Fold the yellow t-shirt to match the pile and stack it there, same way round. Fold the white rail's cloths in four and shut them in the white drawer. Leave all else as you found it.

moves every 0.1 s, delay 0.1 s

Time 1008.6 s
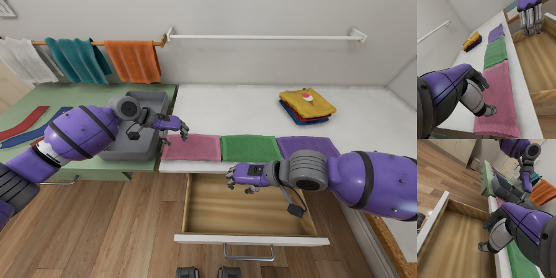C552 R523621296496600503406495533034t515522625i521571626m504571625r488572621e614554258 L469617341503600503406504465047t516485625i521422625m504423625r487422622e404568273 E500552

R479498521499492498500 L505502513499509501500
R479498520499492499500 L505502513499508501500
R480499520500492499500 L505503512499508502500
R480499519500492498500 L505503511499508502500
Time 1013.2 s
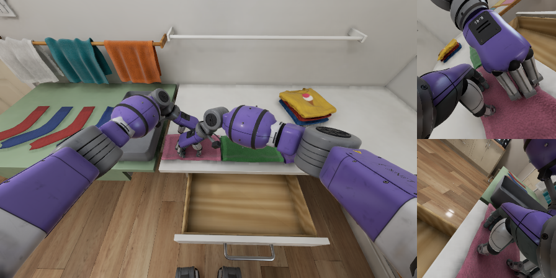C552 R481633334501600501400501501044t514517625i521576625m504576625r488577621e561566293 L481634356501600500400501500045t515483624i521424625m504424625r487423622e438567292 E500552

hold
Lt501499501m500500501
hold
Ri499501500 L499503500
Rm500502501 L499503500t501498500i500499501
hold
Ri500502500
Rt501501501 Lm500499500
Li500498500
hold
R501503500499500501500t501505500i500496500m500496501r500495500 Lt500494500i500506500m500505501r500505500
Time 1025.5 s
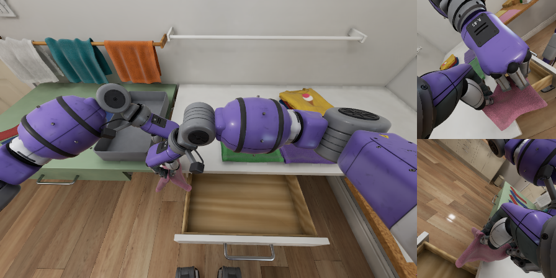C552 R468605295500600500400500500003t515535624i521553626m507553626r487548622e566558296 L468605317500600500400500501002t517465624i522448626m509448626r487453622e396564266 E500552

R488503476 L488503476
R489504479e489505500 L489504479
R490506481e490506500 L489506481
R490510485e490508499 L490510485
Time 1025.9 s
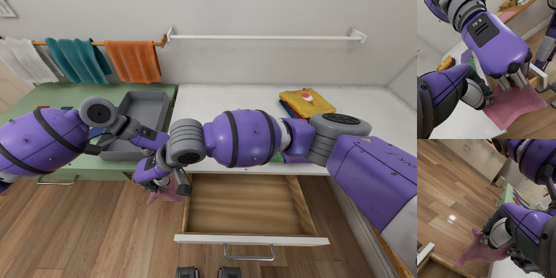C552 R462607285500600500400500500003t515535624i521553626m507553626r487548622e561560295 L463607307500600500400500501002t517465624i522448626m509448626r487453622e389562258 E500552

R491515487 L490515487
R491519489 L491519489
R492523490 L492523490e495498489
R494524492 L494524493
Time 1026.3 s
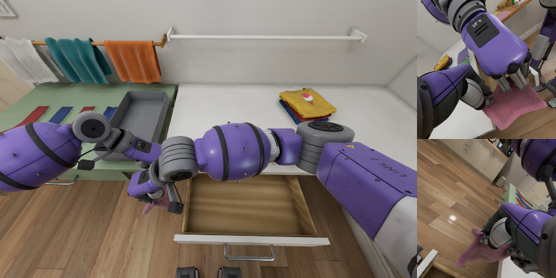C552 R459614281500600500400500500003t515535624i521553626m507553626r487548622e557566293 L459614303500600500400500501002t517465624i522448626m509448626r487453622e386561252 E500552

R497523495 L496524495
R499522497 L499522496
R499520498 L500520498
R500519498 L500518499
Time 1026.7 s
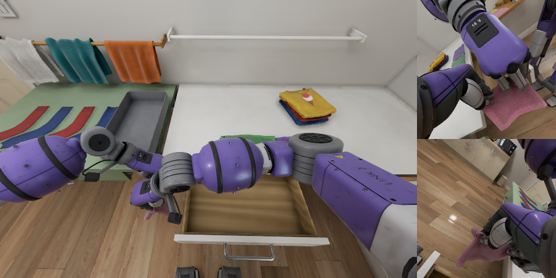C552 R458624280500600500400500500003t515535624i521553626m507553626r487548622e556571290 L458624302500600500400500501002t517465624i522448626m509448626r487453622e387564251 E500552

R501518498 L500517499
R501516499 L500516499
R501515499 L501516499
R501514499 L501514499
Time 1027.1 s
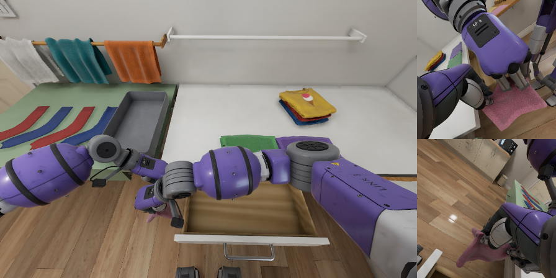C552 R458631279500600500400500500003t515535624i521553626m507553626r487548622e556574288 L459631301500600500400500501002t517465624i522448626m509448626r487453622e388567250 E500552

R502512499 L501512500
R501507500 L501506500
L501502500
R500500500
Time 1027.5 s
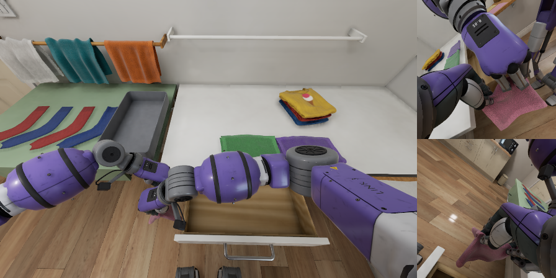C552 R459634279500600500400500500003t515535624i521553626m507553626r487548622e557576287 L459634301500600500400500501002t517465624i522448626m509448626r487453622e389568250 E500552

hold
hold
hold
hold
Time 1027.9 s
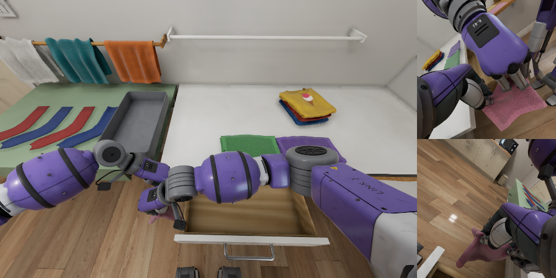C552 R459634279500600500400500500003t515535624i521553626m507553626r487548622e557576287 L459634301500600500400500501002t517465624i522448626m509448626r487453622e389568250 E500552

hold
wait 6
R503503500 L502503500
R505506500 L505506500
R507508500 L508508500
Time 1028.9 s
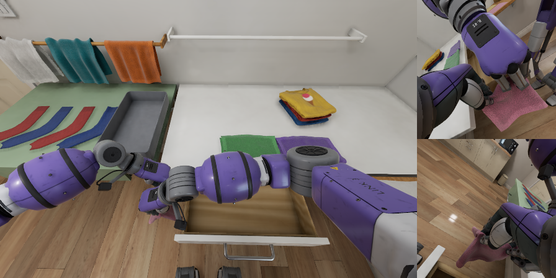C552 R460635279500600500400500500003t515535624i521553626m507553626r487548622e558576286 L460635301500600500400500501002t517465624i522448626m509448626r487453622e390569250 E500552

R508508500 L508508500
R509508499 L509508500
R510507499 L510507500
R511507500 L511506500
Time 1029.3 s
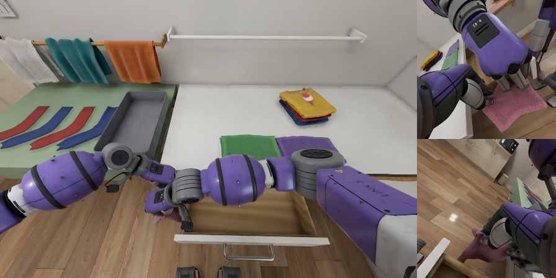C552 R463639279500600500400500500003t515535624i521553626m507553626r487548622e561577285 L464639301500600500400500501002t517465624i522448626m509448626r487453622e393572251 E500552

R512506500e511499500 L512505501
R514505500e512498500 L513505501
R515503500e514498498 L514504500
R517503500e515497497 L516503500
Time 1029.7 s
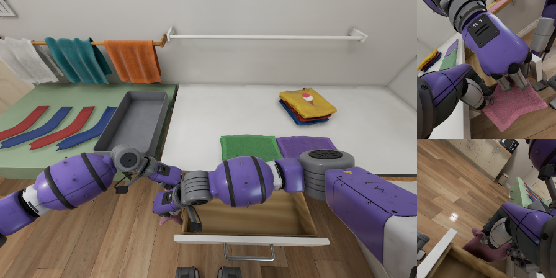C552 R469640279500600500400500500003t515535624i521553626m507553626r487548622e566576284 L469641301500600500400500501002t517465624i522448626m509448626r487453622e396575253 E500552

R517503499e515497497 L517503500
R518503500e516497497 L518503501
R518503500e517497496 L518502500
R519504499e517497495 L519503500
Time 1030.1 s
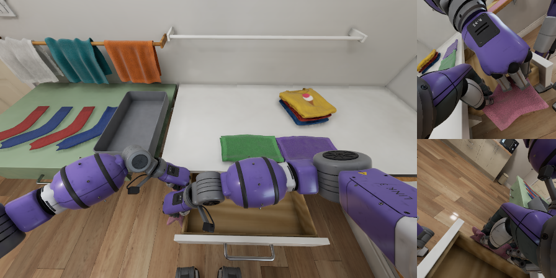C552 R476642279500600500400500500003t515535624i521553626m507553626r487548622e573575283 L477642301500600500400500501002t517465624i522448626m509448626r487453622e400578255 E500552

R520504499e517496495 L520504500
R521506499e517496495 L520505499
R521507499t505540480e516496494 L519505499
R520508499e515497494 L519507500
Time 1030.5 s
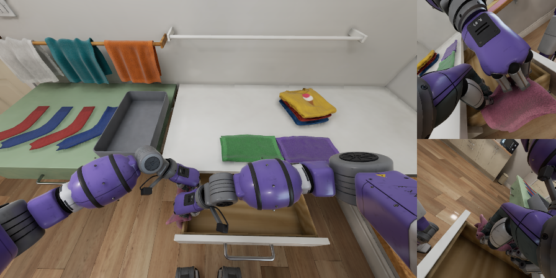C552 R485644279500600500400500500003t515535624i521552626m507553626r487548622e581573280 L485643301500600500400500501002t517465624i522448626m509448626r487453622e406582258 E500552

R518509499e514497494 L518509500
R517511500e512498494 L516511500
R516512500e510498494 L515512500
R515514499e509500494 L515514499
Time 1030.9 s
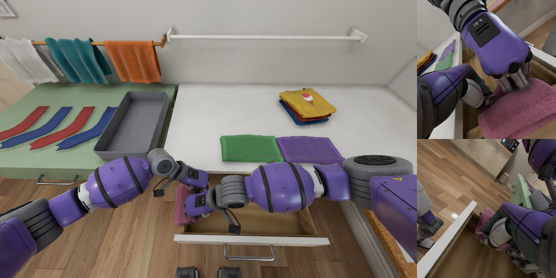C552 R493649279500600500400500500003t515535624i521553626m507553626r487548622e586572278 L494649300500600499400500501002t517465624i522448626m509448626r487453622e412586260 E500552

R515514499i497474487e508500494 L515514500
R515514499e508500495 L514513500
R515513500e508498495 L514512500
R515511499t505540479e508498495 L515511499
